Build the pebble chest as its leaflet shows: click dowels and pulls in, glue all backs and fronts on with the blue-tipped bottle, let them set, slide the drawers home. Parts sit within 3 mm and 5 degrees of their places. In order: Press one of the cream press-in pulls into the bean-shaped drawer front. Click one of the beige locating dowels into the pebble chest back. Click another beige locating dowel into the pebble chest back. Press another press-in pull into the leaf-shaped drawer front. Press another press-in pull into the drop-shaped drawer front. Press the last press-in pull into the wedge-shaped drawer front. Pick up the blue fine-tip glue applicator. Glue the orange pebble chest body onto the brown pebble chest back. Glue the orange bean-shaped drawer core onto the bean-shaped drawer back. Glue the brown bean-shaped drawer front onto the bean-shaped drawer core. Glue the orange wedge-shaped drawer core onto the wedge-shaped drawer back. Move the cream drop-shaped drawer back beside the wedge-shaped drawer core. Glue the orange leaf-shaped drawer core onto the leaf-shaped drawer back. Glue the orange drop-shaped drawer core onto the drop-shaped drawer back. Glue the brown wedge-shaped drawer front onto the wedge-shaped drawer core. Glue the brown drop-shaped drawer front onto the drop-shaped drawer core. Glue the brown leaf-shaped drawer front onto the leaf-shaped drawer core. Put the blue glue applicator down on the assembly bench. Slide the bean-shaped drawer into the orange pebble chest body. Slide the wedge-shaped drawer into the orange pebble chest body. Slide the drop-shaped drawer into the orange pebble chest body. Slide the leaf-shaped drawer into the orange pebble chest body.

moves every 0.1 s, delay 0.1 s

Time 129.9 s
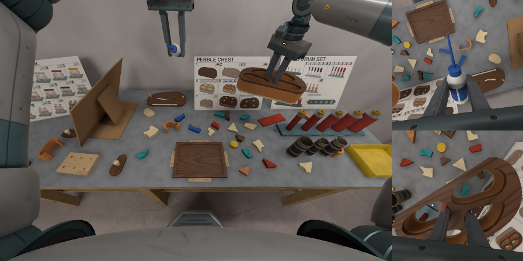C553 R578586380500600500459500591031e629528310 L479556382501600500401501516037e416508331 E500552

B498511500
B501507509
B504514524
B505525539
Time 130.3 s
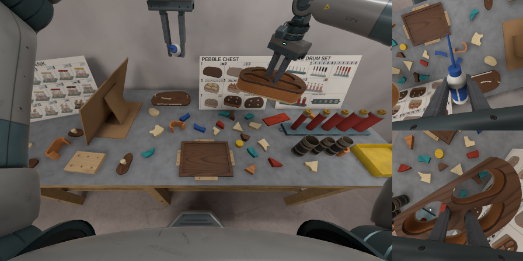C553 R578586380499600500459500591031e626528308 L479556382500600500401500516037e413508331 E500552

B507535554
B507543565
B508548572
B508549574
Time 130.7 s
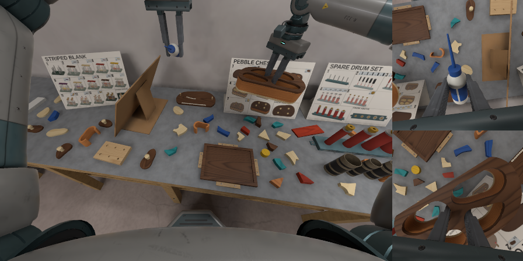C553 R577586380500600500459500591031e629527305 L477557382500600500401500516037e416508331 E500552

B508547573
B507543567
B506537558
B506530547
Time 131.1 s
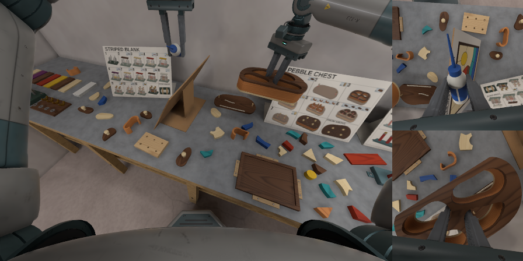C553 R578586380500600500459500591031e630528305 L479556381500600500401500516037e417508330 E500552

B504520532
B502509515
R505496497
hold
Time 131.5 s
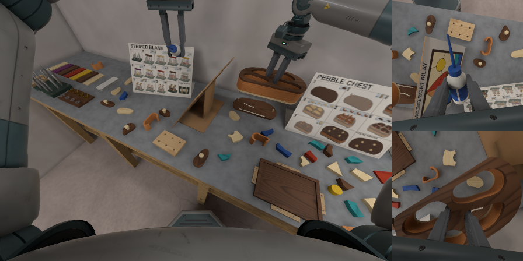C553 R578586380500600500459500591031e628528308 L479557381501600500401501516037e415508329 E500552

hold
hold
hold
hold
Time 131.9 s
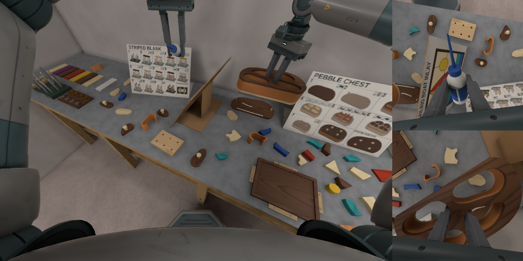C553 R578586380499600500459500591031e625528309 L478556382500600500401500516037e412508330 E500552

hold
hold
hold
hold
